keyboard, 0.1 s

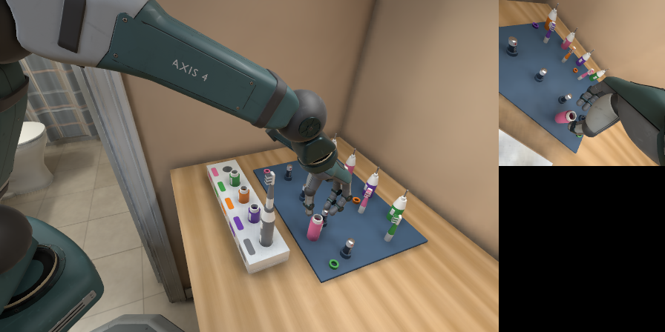R 156 382 360, -10 99 -13, 93 14 35, 35, tips 15 22 125, 22 72 125, 4 72 125. Base. Camera 485, 1 61 79, 100 -2 0

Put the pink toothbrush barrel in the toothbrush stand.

> x1
